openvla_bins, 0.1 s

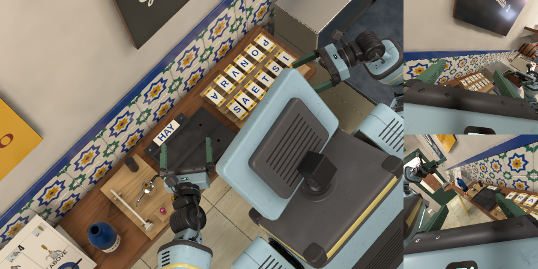R 296 -165 1757, -90 42 13, -25 -73 64, 110. L -41 30 1592, -3 -88 47, 97 -13 -18, 110. Base. Camera 1887, -12 -35 -93

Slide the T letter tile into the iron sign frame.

123 125 128 129 139 132 255 128 128 128 128 128 128 255 128 128 128
